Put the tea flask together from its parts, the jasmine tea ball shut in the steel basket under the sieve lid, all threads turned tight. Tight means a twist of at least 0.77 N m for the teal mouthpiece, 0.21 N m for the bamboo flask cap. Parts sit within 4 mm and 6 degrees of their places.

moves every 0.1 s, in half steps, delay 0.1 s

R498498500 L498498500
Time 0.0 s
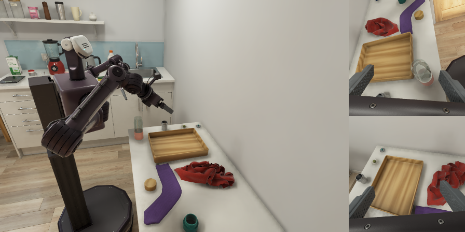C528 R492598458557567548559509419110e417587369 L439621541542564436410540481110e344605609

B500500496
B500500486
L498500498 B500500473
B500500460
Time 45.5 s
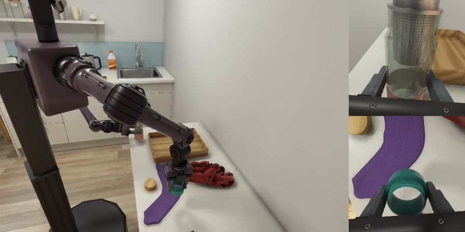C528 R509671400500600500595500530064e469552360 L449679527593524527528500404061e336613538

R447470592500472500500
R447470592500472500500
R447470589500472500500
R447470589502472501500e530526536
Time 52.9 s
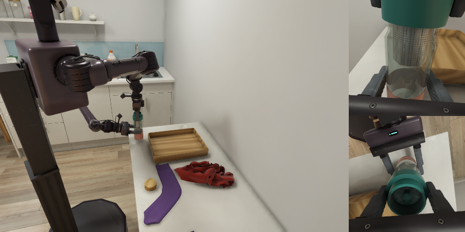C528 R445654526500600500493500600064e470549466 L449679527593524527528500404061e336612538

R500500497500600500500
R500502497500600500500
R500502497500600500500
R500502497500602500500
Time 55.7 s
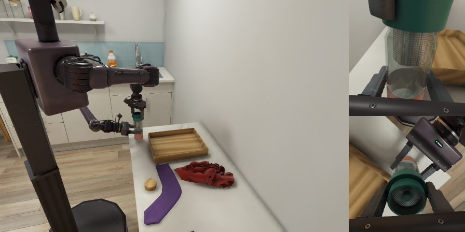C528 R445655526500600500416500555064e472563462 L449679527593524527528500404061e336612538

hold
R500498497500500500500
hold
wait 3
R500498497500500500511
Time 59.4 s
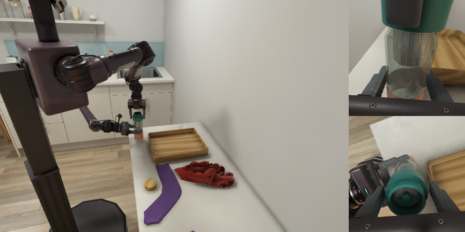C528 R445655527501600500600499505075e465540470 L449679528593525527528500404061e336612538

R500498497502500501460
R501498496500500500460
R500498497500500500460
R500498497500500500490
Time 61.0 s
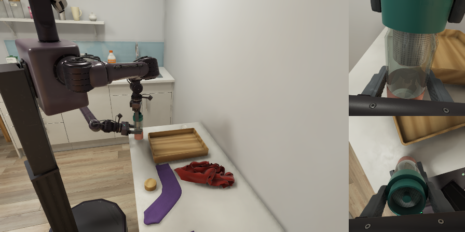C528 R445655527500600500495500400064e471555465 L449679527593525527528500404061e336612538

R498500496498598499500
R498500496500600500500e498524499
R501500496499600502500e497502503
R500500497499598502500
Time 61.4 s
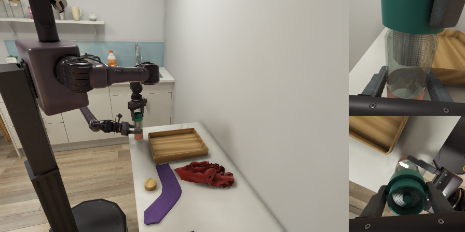C528 R445656527500600500427500431064e472561463 L449679527593525527528500404061e336612538

R498500496499598502500e497502503
R498500496499600502500
R498500496499600502500e497502503
R498500496499600502500
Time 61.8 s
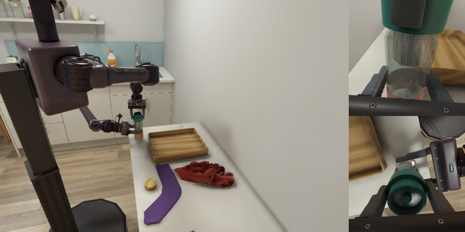C528 R445656527500600500400500501064e472561463 L449679527593525527528500404061e336612538

R498500496499600502500e498516499
R498498496500576500511
R498498496499536502500
hold
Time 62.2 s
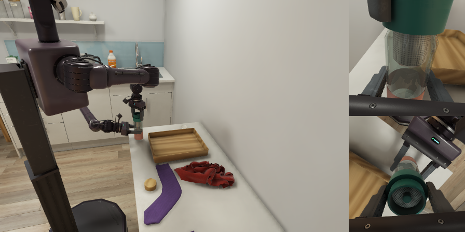C528 R445656527500600500419500559064e472563462 L449679527593524527528500404061e336613538

hold
hold
hold
R500498497500476500500
R500500497500436500500
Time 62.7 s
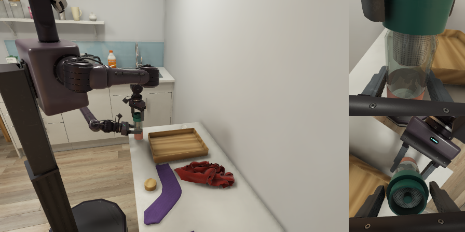C528 R445656526499600500420500560075e472564462 L449679528593525527528500404061e336612538

R498500499502410501500
R500498497502402501500e496472510
R500498497501400498500
R500498497501402498500
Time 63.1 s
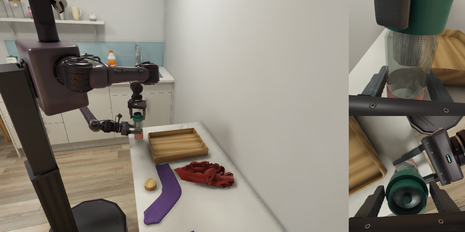C528 R445656526499600499400499503075e472559464 L449679528593525527528500404061e336612538

R500498497500402500500
R500498497500400500500e491472513
R500498497500400500500
R500498497500402500500
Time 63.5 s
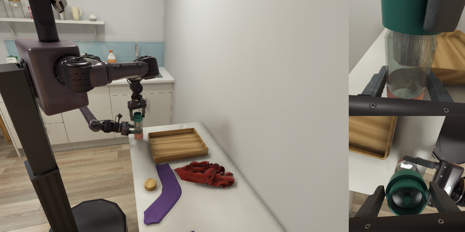C528 R445656526500600500426500433075e470553466 L449679528593525527528500404061e336612538

R500498497500402500500e485468514
R500498497500400500500
R500498497500402500500
R500498497500402500500
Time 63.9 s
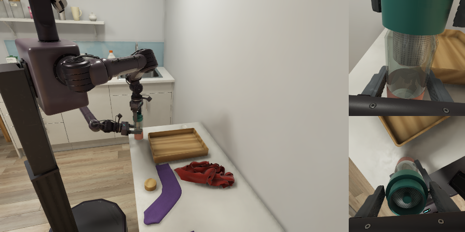C528 R445656526500600499493499400075e468546468 L449679528593524527528500404061e336612538

R500498497502400501500
R500498497502400501500e489482506
R500498497500402500500e493494505
R498498496500402500500e499502502
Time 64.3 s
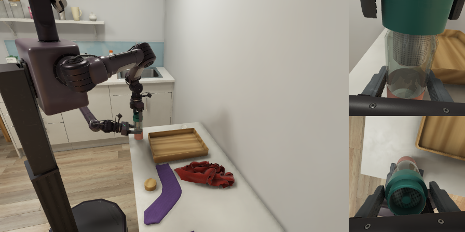C528 R445656527500600500564500423075e465541470 L449679528593525527528500404061e336612538

R500498497500400500500e499502502
R500500497500400500500e500504500
R500498497502424501500
R500498497502466501500
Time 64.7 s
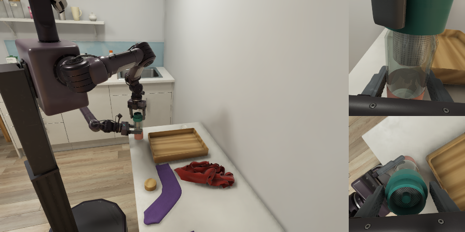C528 R445656526501600500599499489075e465541470 L449679528593525527528500404061e336613538

R500498497500492500500
hold
R500498497500502500460
R500500497500502500460
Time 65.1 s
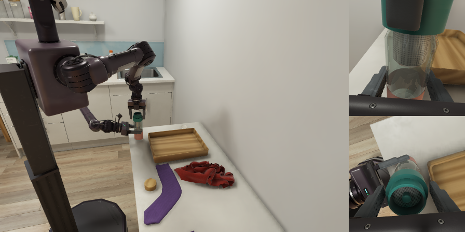C528 R445656526500600500600500505075e465540470 L449679528593524527528500404061e336613538

R500500497500500500460
hold
R500498497501500498460
R500498497501500498490
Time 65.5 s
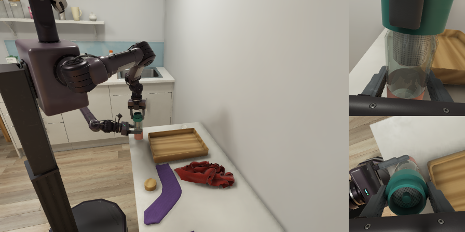C528 R445656527500600500600500505064e465540470 L449679528593525527528500404061e336613538

R500498497500500500490
R500498497500500500490
R500498497
hold
hold
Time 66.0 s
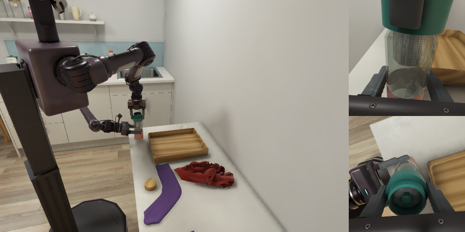C528 R445656526500600500600500505064e465540470 L449679528593524527528500404061e336613538

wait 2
R500498497500542500500
R500498497500584500500
R501498496501596498500
R501498496501596498500
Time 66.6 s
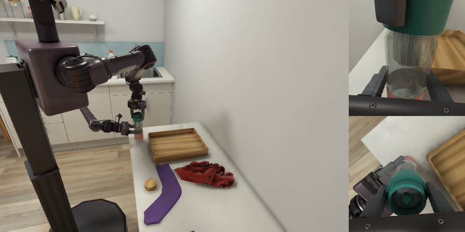C528 R445656527500600500593500464064e466543469 L449679528593524527528500404061e336613538

R501498496500596500500
R500498497500596500500
R500498497498598499500
R500500497498598499500
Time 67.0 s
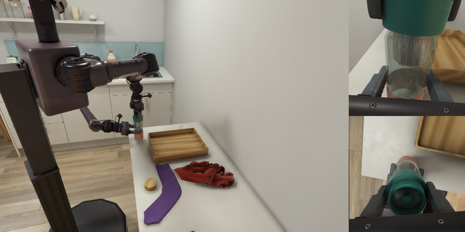C528 R445656526500600500545500411064e470551466 L449679527593524527528500404061e336613538

R500500497500598500500e503526497
R501498496500596500500
R501498496498596499500
R500498497498598499500
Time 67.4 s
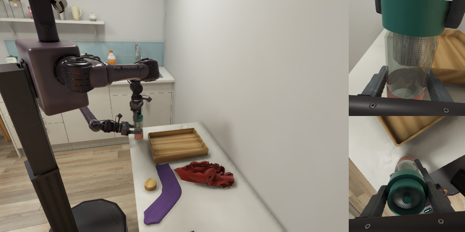C528 R445656527500600500472500404064e472557464 L449679527593525527528500404061e336612538

R500498497498598499500
R498498496498596499500e497506500
R500498494500596500500e499500502
R498498496499592502500e497496503
